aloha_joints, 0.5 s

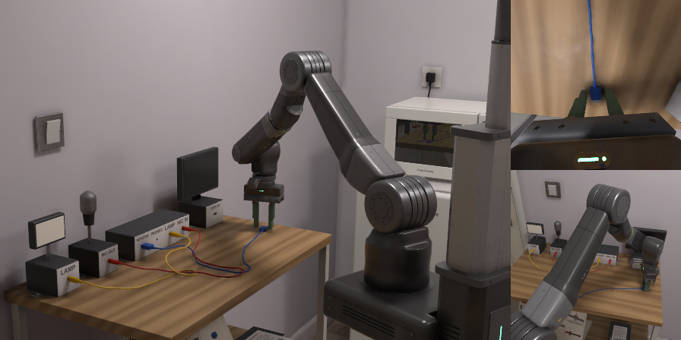R joints 3 59 67 0 54 52, 663 -99 22, 0 0 -100, 82 57 0, 34. Torso joints 495. Base. Camera -969 1213 667, 77 -60 -22, -61 -79 1
[0.056, 1.034, 1.163, 0.003, 0.947, 0.905, 0.31, 0.495, 0.000, 0.000, 0.000]

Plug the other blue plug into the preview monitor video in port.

[0.056, 1.045, 1.166, 0.003, 0.932, 0.907, 0.00, 0.495, 0.000, 0.000, 0.000]
